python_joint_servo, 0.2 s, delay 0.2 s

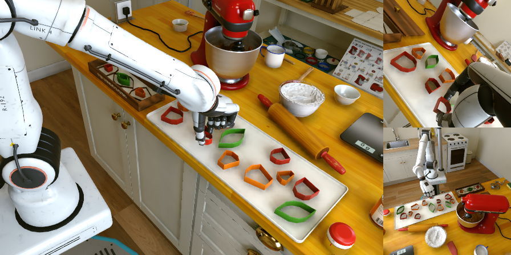R joints 23 -3 128 35 44 -93, 523 -70 985, 1 -1 -100, 90 43 0, 16, tips 22 40 176, 22 93 178, 9 62 95, -14 57 84, -30 57 76. Torso joints 501. Base. Camera 39 -600 1649, 47 58 -67, 81 -58 6
arm.servo_j([0.395, -0.059, 2.233, 0.611, 0.772, -1.626])
arm.gripper.move(0.016)
arm.move_thumb(0.022, 0.040, 0.176)
arm.move_index(0.022, 0.093, 0.178)
arm.move_middle(0.009, 0.062, 0.095)
arm.move_ring(-0.014, 0.057, 0.084)
arm.move_little(-0.030, 0.057, 0.076)
torso.move(0.501)
base.move(0.000, 0.000, 0.000)

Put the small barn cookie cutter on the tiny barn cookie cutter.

arm.servo_j([0.186, -0.116, 2.241, 0.545, 0.823, -1.580])
arm.gripper.move(0.001)
arm.move_thumb(0.022, 0.048, 0.175)
arm.move_index(0.022, 0.085, 0.176)
arm.move_middle(0.009, 0.063, 0.092)
arm.move_ring(-0.014, 0.060, 0.081)
arm.move_little(-0.030, 0.059, 0.074)
